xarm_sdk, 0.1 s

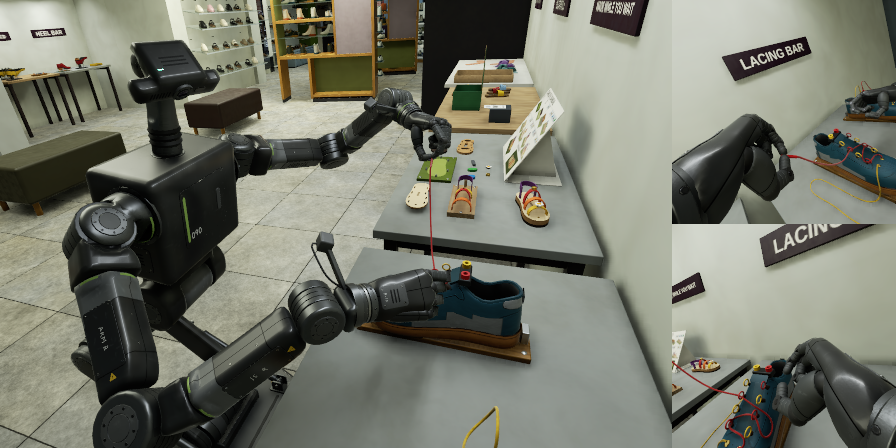R 611 -88 179, 24 82 -52, 91 -1 41, 5, tips 18 33 107, 18 62 108, 6 43 74, -10 40 66, -22 39 60. L 580 231 287, 29 -51 -81, -73 43 -54, 0, tips 18 -38 106, 19 -52 108, 6 -45 63, -10 -43 56, -22 -42 51. Base. Camera 668 -660 607, -31 82 -47, 94 32 -6
right.set_servo_cartesian([610.5, -88.2, 179.1, 141.5, -48.8, 120.3])
right.set_gripper_position(41)
right.move_thumb(17.5, 32.8, 106.6)
right.move_index(18.1, 61.6, 107.7)
right.move_middle(6.0, 43.2, 74.2)
right.move_ring(-10.1, 40.4, 66.0)
right.move_little(-21.6, 38.7, 59.6)
left.set_servo_cartesian([579.7, 231.1, 287.4, -146.5, -14.1, -130.0])
left.set_gripper_position(0)
left.move_thumb(18.0, -37.7, 106.0)
left.move_index(19.0, -52.5, 108.0)
left.move_middle(6.3, -45.1, 63.3)
left.move_ring(-10.2, -43.1, 56.4)
left.move_little(-21.7, -41.7, 50.9)
base.move(0.0, 0.0, 0.0)

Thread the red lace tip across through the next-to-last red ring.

right.set_servo_cartesian([610.3, -87.4, 179.2, 141.5, -49.0, 120.4])
right.move_thumb(17.4, 32.4, 106.4)
right.move_index(18.1, 61.5, 107.6)
right.move_middle(6.0, 43.3, 74.4)
right.move_ring(-10.1, 40.6, 66.2)
right.move_little(-21.3, 39.4, 58.9)
left.set_servo_cartesian([569.7, 266.7, 327.9, -148.5, -5.5, -131.6])
left.move_thumb(19.0, -41.7, 104.5)
left.move_index(20.0, -48.0, 105.5)
left.move_middle(6.3, -45.0, 63.3)
left.move_ring(-10.4, -43.4, 56.2)
left.move_little(-21.1, -40.8, 51.6)
base.move(-0.1, -0.1, 0.0)
